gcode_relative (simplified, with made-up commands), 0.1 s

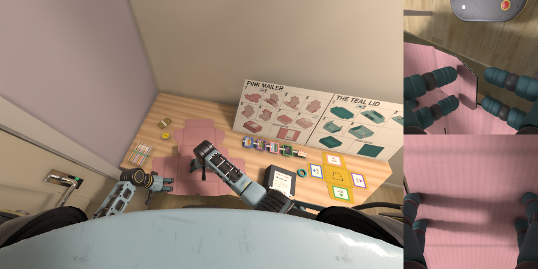R 355 -9 15, 1 0 -100, 0 100 0, 112, tips 19 -66 131, 19 67 131, -19 66 131, -19 -66 131. L 258 173 1, -1 -42 -91, 1 91 -42, 24, tips 19 20 109, 19 -21 109, -19 -21 109, -19 20 109. Base. Head 0 60. Camera 117 1 775, 50 0 -87, 0 -100 0

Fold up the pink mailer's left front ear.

T1 G91 G1 X0.0 Y0.0 Z0.0 A0.0 B0.0 C0.0 S101.6
T1 M100 (index) 0.0 -0.4 1.0
T2 G91 G1 X-0.1 Y-2.5 Z3.7 A0.0 B0.0 C0.0 S24.7
